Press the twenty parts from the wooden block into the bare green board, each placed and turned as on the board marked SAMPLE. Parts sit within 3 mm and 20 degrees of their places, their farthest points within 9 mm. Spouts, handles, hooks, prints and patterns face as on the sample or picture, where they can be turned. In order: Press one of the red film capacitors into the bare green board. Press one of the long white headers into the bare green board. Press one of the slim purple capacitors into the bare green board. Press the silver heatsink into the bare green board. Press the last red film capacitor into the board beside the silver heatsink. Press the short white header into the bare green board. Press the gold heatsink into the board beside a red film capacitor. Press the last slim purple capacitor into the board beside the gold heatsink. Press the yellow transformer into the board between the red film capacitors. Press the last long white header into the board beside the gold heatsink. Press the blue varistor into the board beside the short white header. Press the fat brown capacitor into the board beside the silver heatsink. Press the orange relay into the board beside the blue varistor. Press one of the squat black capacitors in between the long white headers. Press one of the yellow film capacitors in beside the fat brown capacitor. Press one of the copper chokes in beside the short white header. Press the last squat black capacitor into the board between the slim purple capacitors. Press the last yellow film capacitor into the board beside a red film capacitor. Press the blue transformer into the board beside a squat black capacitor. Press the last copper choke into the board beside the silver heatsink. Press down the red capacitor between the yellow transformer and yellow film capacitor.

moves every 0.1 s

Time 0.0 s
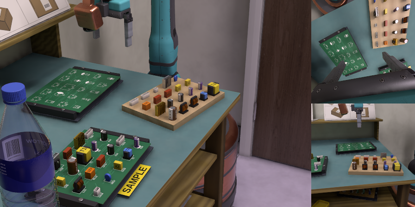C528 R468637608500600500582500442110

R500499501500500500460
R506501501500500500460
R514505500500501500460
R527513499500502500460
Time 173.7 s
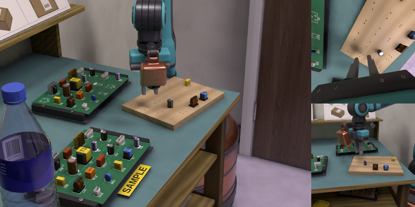C528 R495670588498600500599502512024

R549510500500484499500
R536509501500484499500
R521506501500489499500
R510503501
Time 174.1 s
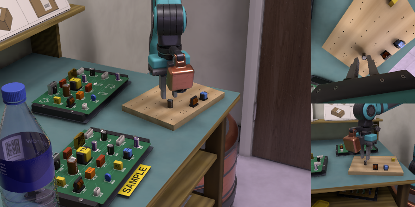C528 R509673588499600500596501530024

hold
hold
hold
R500506501
R500512501
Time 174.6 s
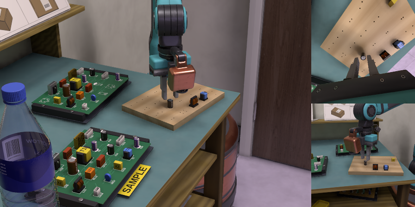C528 R510674588500600500595501531024

R500517501
R500515501
R500510501
R500505501
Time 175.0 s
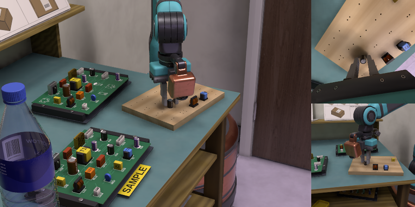C528 R510679588500600500595500531024

hold
hold
R499499501500500500476
hold
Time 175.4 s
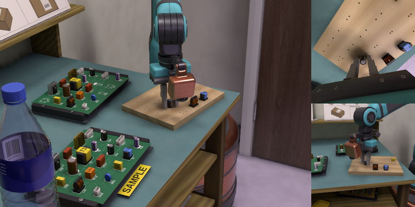C528 R510680588500600500595500531024

hold
hold
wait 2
R500495502
R500490502
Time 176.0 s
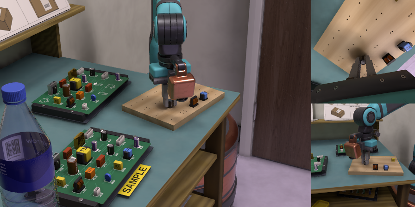C528 R510679588500600500595500531015

R500484502
R499480502499499500500
R494480505499494500500
R486481510500488500500
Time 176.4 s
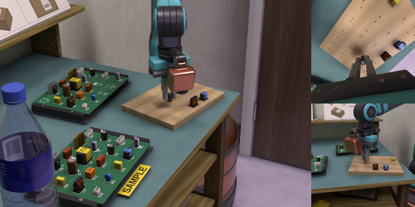C528 R509674589500600499594501534015

R474483518500482500500
R464486525500478500500
R455489531500475500500
R450492535500474501500
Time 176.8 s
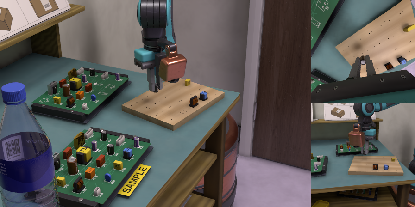C528 R497670596500600499583500556015

R447494537500474501500
R447496537500474501500
R446497538500475501500
R446499537501475501500
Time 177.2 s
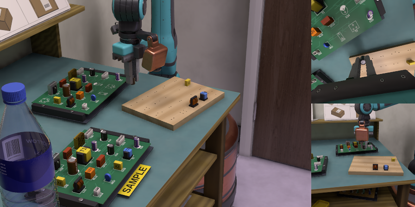C528 R480669607500600499563501577015

R446501537501475501500
R447503537501474501500
R449505535500474501500
R453506533500474501500
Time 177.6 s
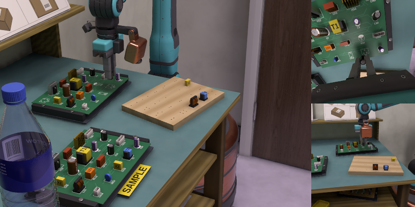C528 R464670617500600499541501591015

R461508526500474501500
R471507520501473501500
R483505512501465501500
R492502506501456501500
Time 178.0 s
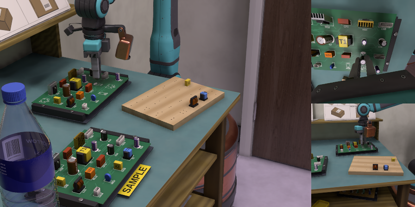C528 R453672624500600499505501600015

R498500502500449501500
R500499501500446500500
R501499501500445500500
R501499500500448500500
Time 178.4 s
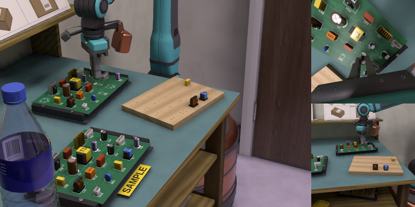C528 R452673625500600499454501589015

R501499500500462501500
hold
R500499501
hold
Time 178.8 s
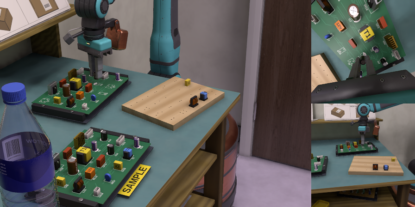C528 R453673624499600499427500569015

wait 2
R501502501
R501505501
R502508501
R501508501
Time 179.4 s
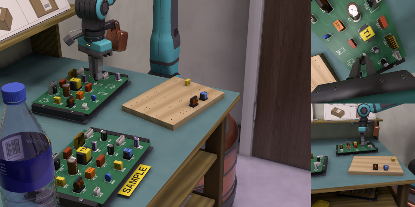C528 R453674624499600499427500569015

R501509501
R500509501
R500508500
R500507501
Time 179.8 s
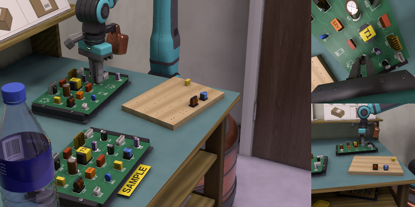C528 R453676624499600499427500569015

hold
hold
R501503501
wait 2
R501501501
R501500501500500500510
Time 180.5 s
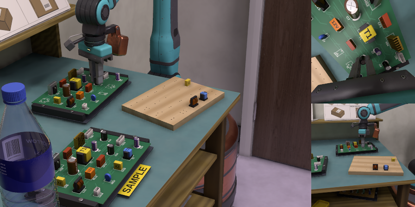C528 R453677624499600499427500569015

R501500501500500500507
hold
hold
R500498501
R500494501
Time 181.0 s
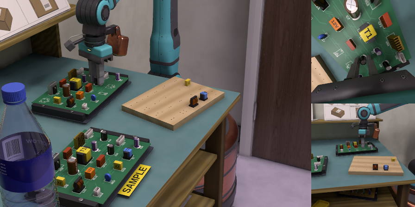C528 R453678624499600499427500569022

R500488501
R500481501
R502478501
R509480500500499500500
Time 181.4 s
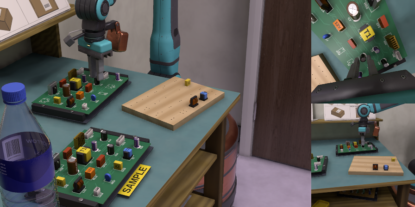C528 R453673625499600499427500569022

R518484500
R533488500500498500500
R546491501500498500494
R558493501500497500500
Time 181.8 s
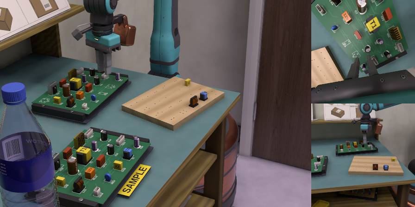C528 R461669624499600499426500568016

R565495500500497500500
R568498500500497499500
R569501500500497499500
R569503500500497499500
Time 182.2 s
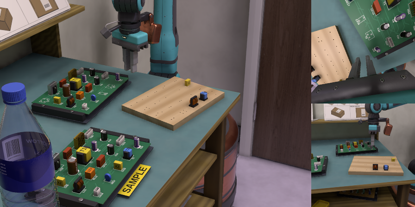C528 R480668625499600500424499565016

R569504500500497499500
R569506500500497499500
R568508500500497499500
R565510500500497499500
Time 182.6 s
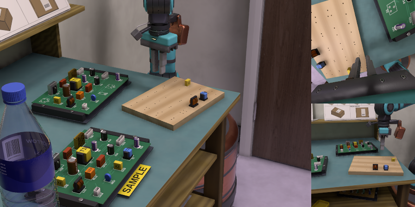C528 R502670625499600500422499563016

R560511500500497499500
R549511500500497499500
R537510500500497499500
R522507500
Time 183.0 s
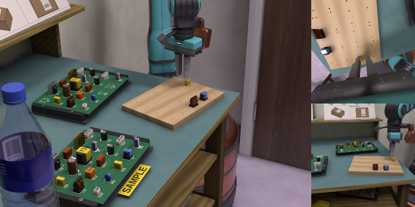C528 R521673625499600500420499560016

hold
hold
hold
hold
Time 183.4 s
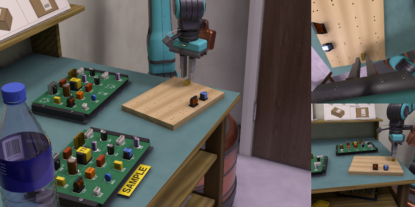C528 R525675625499600500419500559016

R500506502
R501512502
R501515502
R501513501
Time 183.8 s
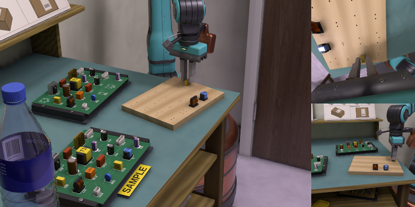C528 R525679625500600500419500559016

R500508501
R500505501
hold
hold
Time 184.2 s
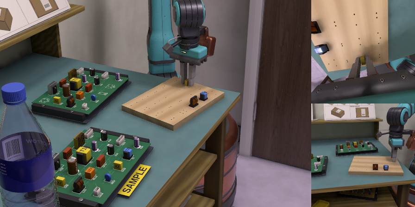C528 R525681625500600500419500559016

hold
R500499501499500500483
hold
hold
hold
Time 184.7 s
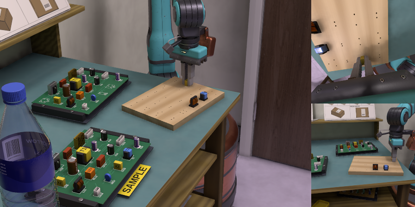C528 R525681625500600499419500559009

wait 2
R500495501
R500491501
R500485501
R499482501500501500500
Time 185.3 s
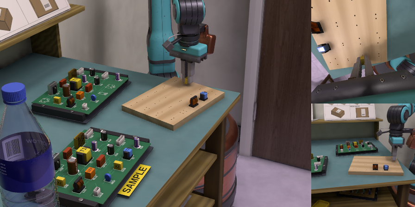C528 R525678625500600499419500559009

R494481500500506500500
R488482498500511500500
R477485496500517500500
R468488493500521500500
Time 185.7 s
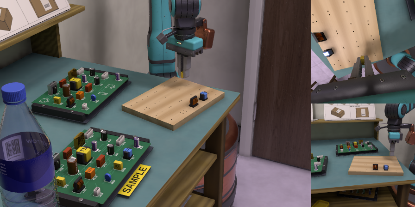C528 R520673624500600499428500569009

R459491491500524500500
R455493490500524500500
R452494490500524501500
R452494490500524501500
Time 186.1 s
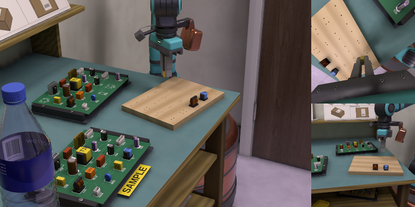C528 R508671621500600500446500584009

R451495490500524501500
R451497489500524500500
R451498489499524500500
R451499489499524501500
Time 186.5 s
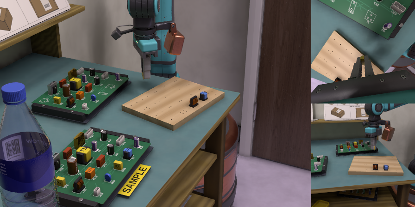C528 R490670616500600500474500597009

R451499490499524501500
R451501490500524501500
R452502490500524500500
R452503489500525500500
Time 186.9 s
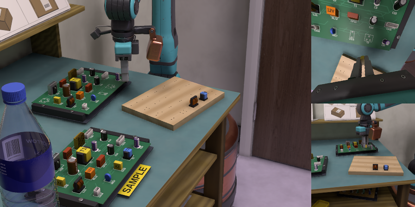C528 R474670612500600499502501600009

R454505490500525500500
R457506491500524501500
R466506493500524501500
R475505495500522501500
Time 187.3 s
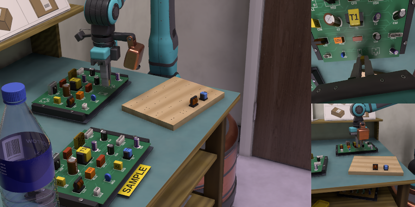C528 R461673609500600500529500596009

R486503497499516501500
R493501499499509500500
hold
R500499501500501500500
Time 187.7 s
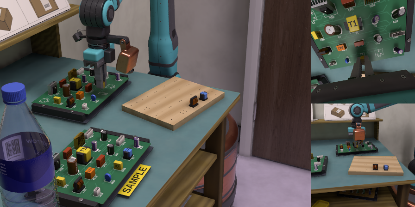C528 R458673608500600499540501592009

hold
hold
hold
R500502501
R500505501
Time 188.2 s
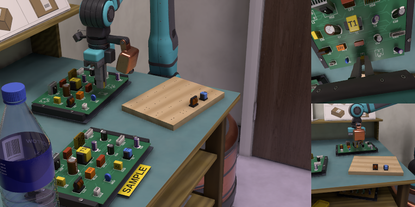C528 R458674608499600499540501592009

R500508501
R500508501
R500509501
R500509501
